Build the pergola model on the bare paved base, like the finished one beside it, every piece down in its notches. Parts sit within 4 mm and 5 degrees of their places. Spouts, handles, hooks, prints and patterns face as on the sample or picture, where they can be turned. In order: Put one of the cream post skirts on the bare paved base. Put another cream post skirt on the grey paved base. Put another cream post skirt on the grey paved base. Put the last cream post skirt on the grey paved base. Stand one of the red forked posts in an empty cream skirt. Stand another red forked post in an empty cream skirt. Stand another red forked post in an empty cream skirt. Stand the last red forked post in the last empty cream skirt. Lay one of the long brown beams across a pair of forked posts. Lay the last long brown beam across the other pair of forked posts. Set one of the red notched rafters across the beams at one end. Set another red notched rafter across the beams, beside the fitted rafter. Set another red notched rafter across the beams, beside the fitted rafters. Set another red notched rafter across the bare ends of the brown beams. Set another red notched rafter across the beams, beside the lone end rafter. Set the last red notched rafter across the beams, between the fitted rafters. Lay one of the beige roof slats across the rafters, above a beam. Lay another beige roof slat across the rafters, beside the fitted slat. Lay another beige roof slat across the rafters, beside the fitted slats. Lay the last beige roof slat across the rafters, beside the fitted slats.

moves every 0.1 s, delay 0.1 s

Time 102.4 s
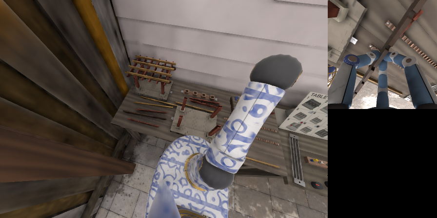C561 R620675328499600500599501486005t500487647i506506645m492506645e569552303

R491455503499480501500
R488456505499480501500
R485457506499481501500
R479460508499481501500i496495497
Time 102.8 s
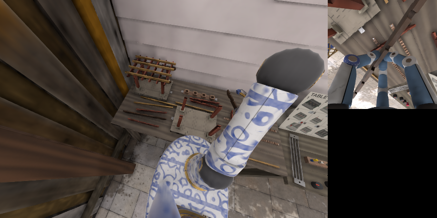C561 R616654330498600499598502519005t500487647i506506645m492506645e563543293

R474465510500480501500
R467472512500480501500
R462479512499481501500
R458485511499481501500
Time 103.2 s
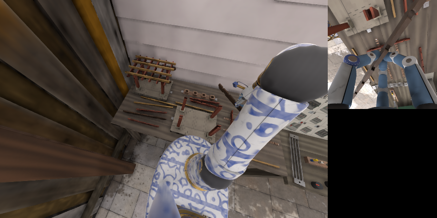C561 R605639333498600499589503546005t500487647i506506645m492506645e556537284

R456490509499480501500
R454497505499480501500
R455504501499480501500
R456510495499481502500
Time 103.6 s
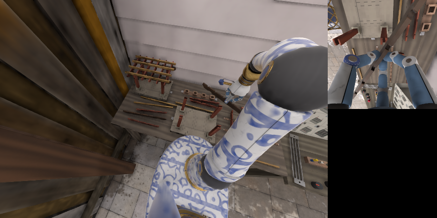C561 R587635337498600497572504569005t500487647i506506645m492506645e550534278

R458513489499481501500
R460512483499480501500
R461509477499480501500
R464504470500482501500
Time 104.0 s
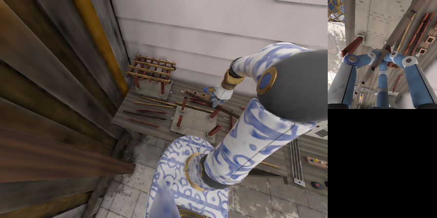C561 R569639332498600494550506587005t500487647i506506645m492506645e546531272

R468501465499484501500
R473501465499489501500
R478504470499495501500i497494497m504495497
R486508480
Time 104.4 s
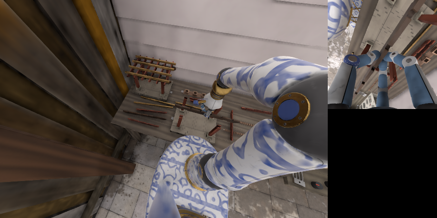C561 R557641320499600494530506595005t500487647i506506645m492506645e545529259

R493511490
R497508497i495495497m504496497
R499503499
hold
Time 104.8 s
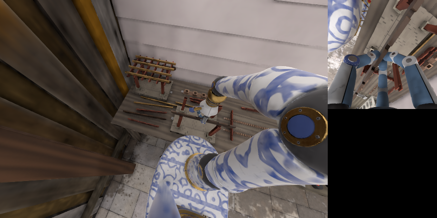C561 R552645313499600493528507596005t500486647i507506645m493506645e545528256

hold
R500504500499500501500
R500507500498500502500
R500509501498500502500
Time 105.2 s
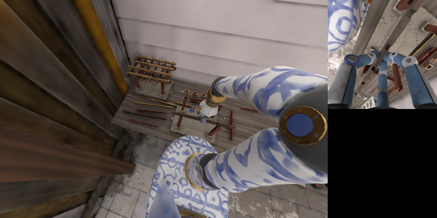C561 R551645313498600493528507596005t500486647i507506645m493506645e545528257

R501509501499500502500
R501511500
R500513499
R500512500
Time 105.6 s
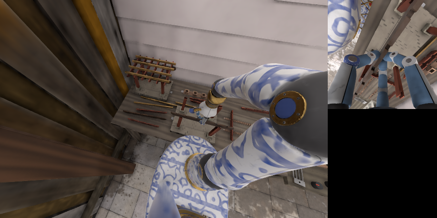C561 R551649313495599491527510596005t500486647i506506645m493506645e545529262

R500509500
hold
R500501500
hold
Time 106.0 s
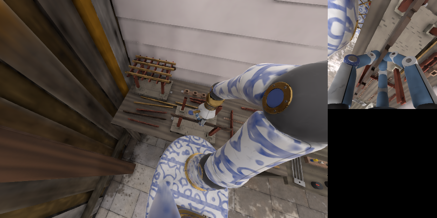C561 R551653313495599491527510596005t500486647i506506645m493506645e544530266

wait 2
Rt500504498i499497498m501498499
Rt500499499i505501500m495501501
R500501500t500495500i509504501m492503502
Rt500495500i510504502m491504502
Rt500496500i508503501m493503501
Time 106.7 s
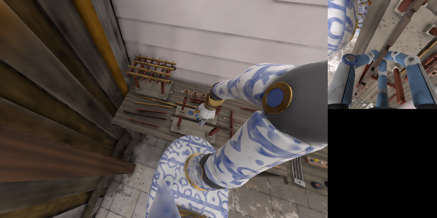C561 R551654313495599491527510596014t500483646i512508645m488508646e544530266

Ri504501501m497501500
Ri501500500
R500498500
R500491500
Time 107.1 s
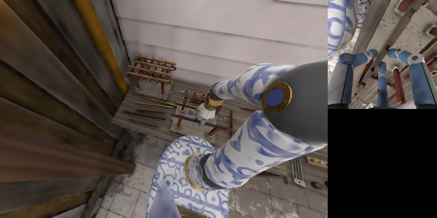C561 R551654313495599491527510596023t500480646i517510647m483509646e544530266

R498483502
R489481509t500501500
R479483518
R469485527500499500500
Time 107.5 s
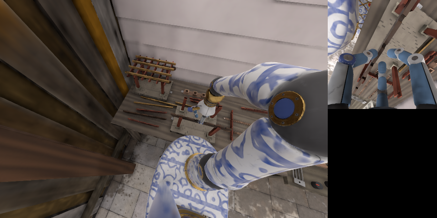C561 R548647315495600491528510596023t500481646i517510646m483509646e544529262

R463486531
R459489533501499500500
R458493534502498500500
R457499532
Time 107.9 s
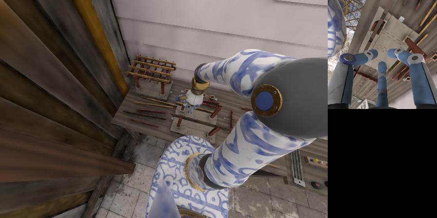C561 R535642326496600491527509596022t500481646i517510646m483509646e541530268

R456505529502499500500e481510526
R457514524502499500500
R457523520502498500500
R458529515502498500500
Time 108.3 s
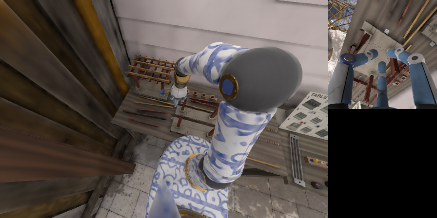C561 R515645339498600493524507597022t500481646i517510646m483509646e534534278

R458531511502499500500
R457532507502499500500
R458532506502499500500
R458532505502498500500
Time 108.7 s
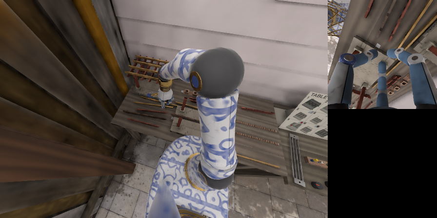C561 R499656343499600494523506597022t500481646i517510646m483509646e523541290

R458533504502498500500
R458533503503499500500
R458533503503499500500
R459533503502499500500
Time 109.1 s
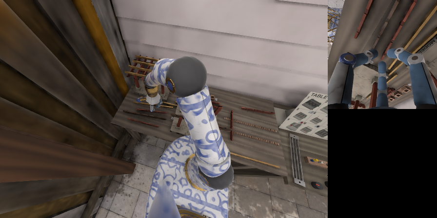C561 R479672345500600497521503598022t500481646i517510646m483509646e511551297

R460534503502499500500
R465533502
R471530501501499500500
R481525501
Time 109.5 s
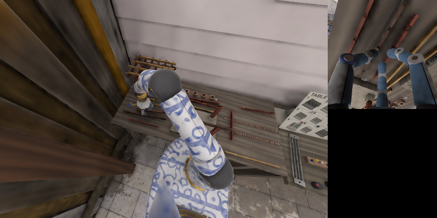C561 R463685346501600499519501598022t500481646i517510646m483509646e499563301

R490519501
R496510501501500501500
hold
R501500500
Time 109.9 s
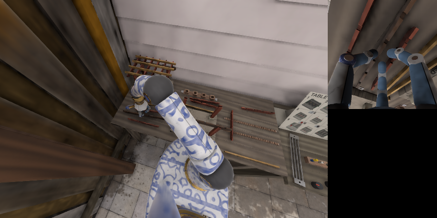C561 R459692346501600499519500598022t500481646i517510646m483509646e494571303

hold
R501501500t500496500i502502500m497502500
R502504500i503502500
R503509500t500496500
